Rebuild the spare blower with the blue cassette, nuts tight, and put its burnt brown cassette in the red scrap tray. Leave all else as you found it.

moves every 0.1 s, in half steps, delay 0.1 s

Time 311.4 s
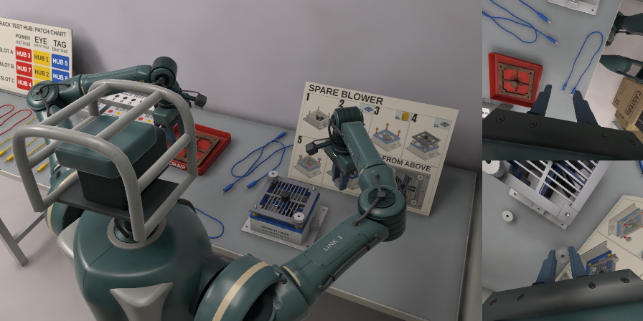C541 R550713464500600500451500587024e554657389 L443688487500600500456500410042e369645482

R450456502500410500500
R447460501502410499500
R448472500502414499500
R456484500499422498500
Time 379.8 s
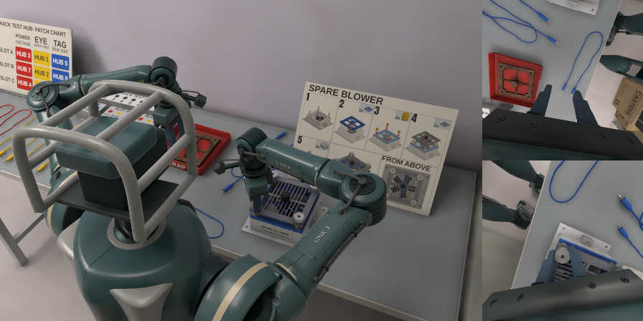C541 R495718451499600500491500600026e547657397 L443688487500600500456500410042e369645482

R503502500499610498500
R502502499498610501500
R502502499498610501500e497484500
R502502499498608501500
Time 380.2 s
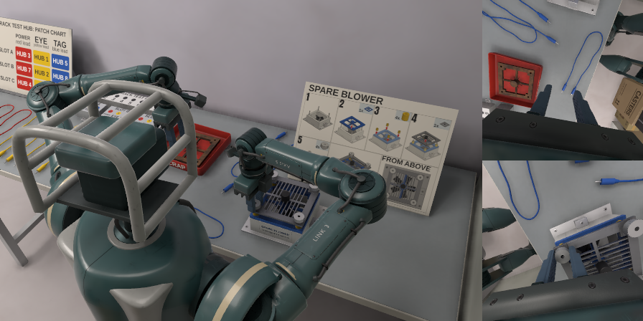C541 R495718451500600501575500567026e546654397 L443688487500600500456500410042e369645482

R502502499498608501500
R502502499498610501500
R502502499498610501500
R502502499498604501500
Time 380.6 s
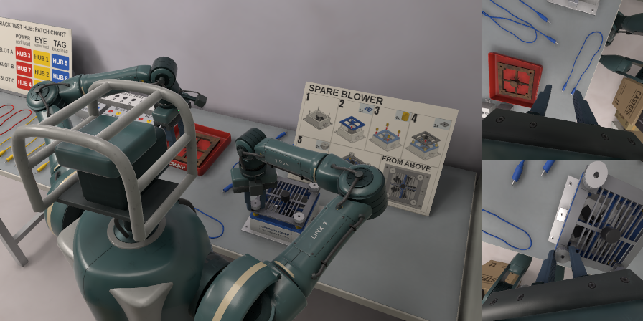C541 R495718451500600501600500492026e546651397 L443688487500600500456500410042e369645482

R502502499497584502500
R502502499498558501500
R500500500500492500500
hold
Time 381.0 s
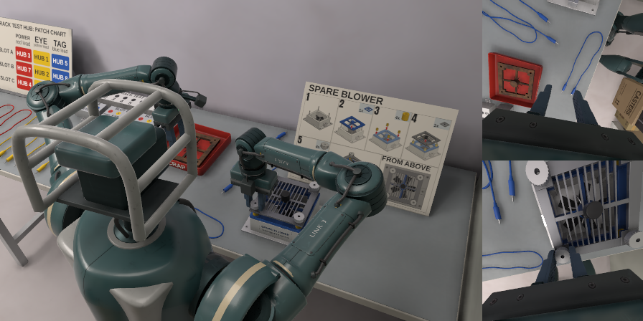C541 R495718451500600500592500461025e545650397 L443688487500600500456500410042e369645482

hold
hold
hold
R500500500500516500500
R500500500500530500500
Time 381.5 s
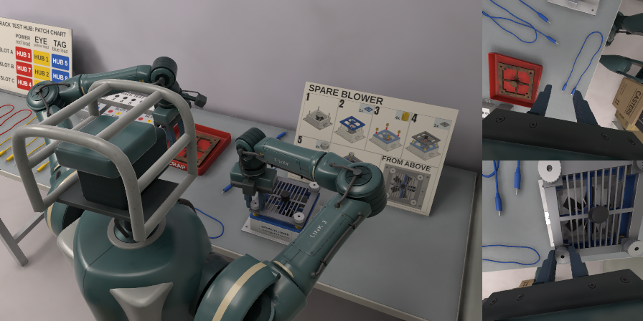C541 R495718451500600500592500462025e545650397 L443688487500600500456500410042e369645482

R500500500500496500500
hold
hold
hold
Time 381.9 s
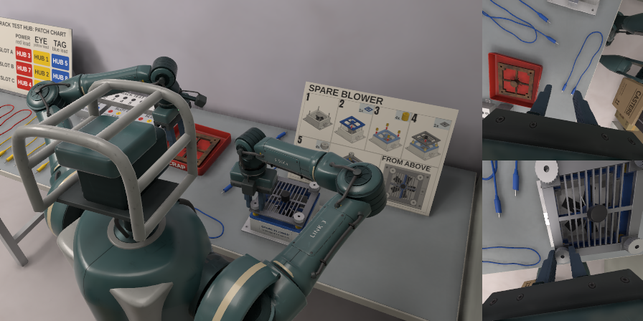C541 R495718451500600500593500463024e545651397 L443688487500600500456500410042e369645482

hold
R500500500500498500518
R500496500501498502540
R500476500501498502540
R503450498500498500540
R518432484499498498538
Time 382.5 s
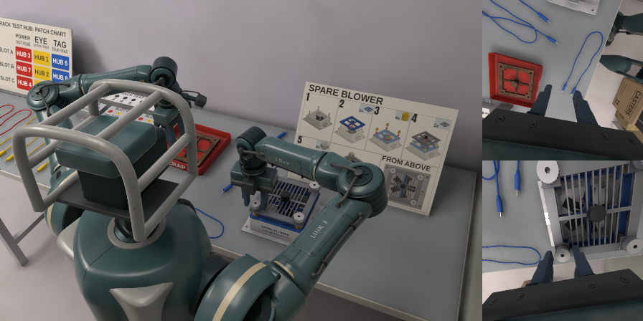C541 R495714451500600501593501463047e546648396 L444688487500600500456500410042e369645482

R537426469
R557436452
R570450443
R574456439
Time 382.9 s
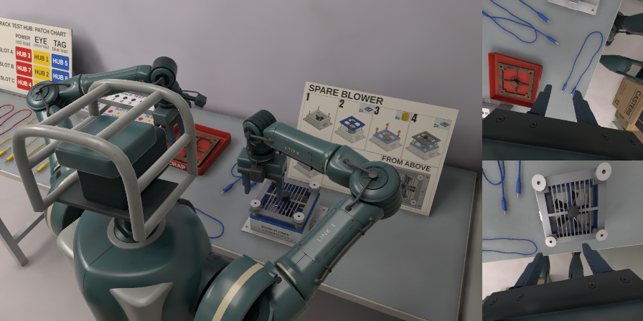C541 R504699443500600500593500464080e554642383 L443688487500600500456500410042e369645482

R576458438
R576458438
R574456439e527492411
R576456441
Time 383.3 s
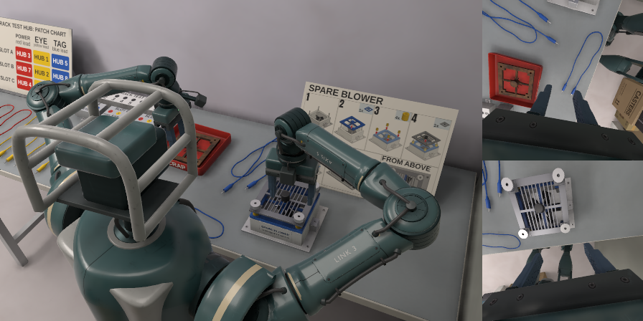C541 R521690429500600501593500464080e561641363 L443688487500600500456500410042e369645482

R571460441
R558468454
R541476468
R521488485
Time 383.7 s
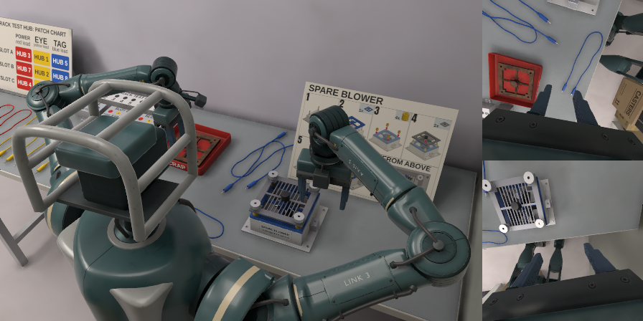C541 R535681417500600500593500464080e564642349 L444688487500600500456500410042e369645482

R506498495
hold
hold
hold
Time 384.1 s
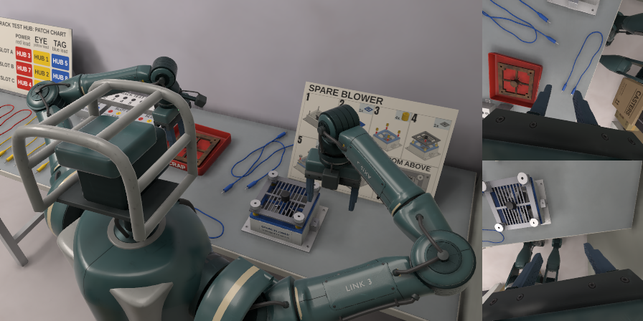C541 R537681416500600500593500464080e564642349 L443688487500600500456500410042e369645482

hold
hold
hold
hold
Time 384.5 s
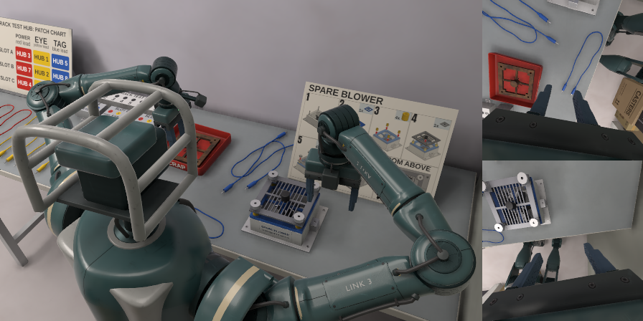C541 R537681416500600500593500464080e564642349 L443688487500600500456500410042e369645482

hold
hold
hold
hold
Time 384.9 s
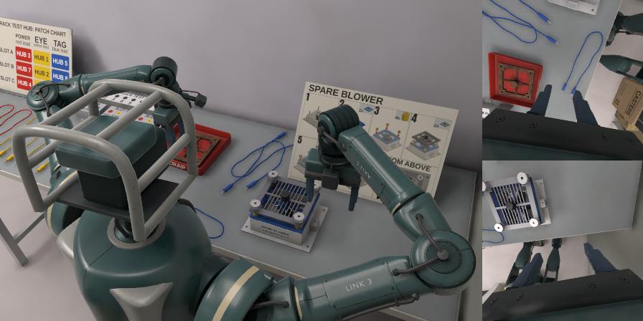C541 R537681416500600500593500464080e564642349 L443688487500600500456500410042e369645482

done
